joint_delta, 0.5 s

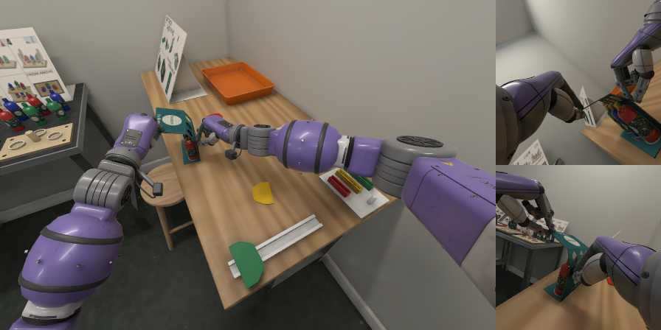R joints 93 31 -85 83 5 -9 85, 647 42 878, 30 58 -75, 74 35 57, 0, tips 15 42 123, 18 54 125, 6 44 68, -10 41 60. L joints 44 23 -17 111 2 -26 9, 632 144 949, 83 -5 -55, -50 34 -79, 0, tips 14 -36 125, 17 -50 125, 6 -44 63, -10 -43 56. Torso joints 388. Base. Head -11 48. Camera 177 -16 1265, 66 -13 -74, -20 -98 0

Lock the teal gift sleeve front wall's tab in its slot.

R500499500499500501500501t500503499i500498499m500500500r500499500 L426283625463381564551500t506484495i502508497m500500500r500500500 B500500500
